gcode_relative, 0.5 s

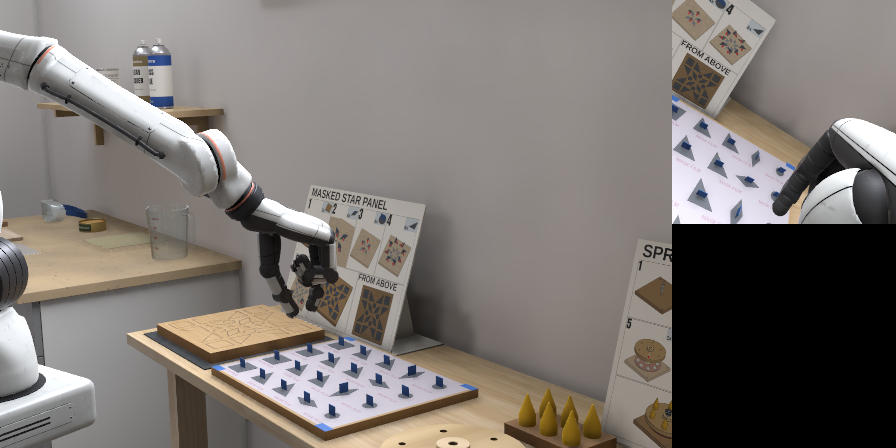R 407 -361 183, 10 -5 -99, 89 -44 11, 3, tips 22 47 176, 23 81 177, 9 62 105, -14 57 93, -30 55 84. Base. Camera -714 -1311 563, 78 61 -17, 61 -79 -3

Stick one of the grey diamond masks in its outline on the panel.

G91 G1 X-0.4 Y0.0 Z-46.5 A0.0 B0.0 C0.0 S2.2
M100 (thumb) 0.1 2.3 0.0
M100 (index) 0.8 -0.2 -0.2
M100 (middle) 1.2 0.2 0.1
M100 (little) -0.2 0.0 1.1
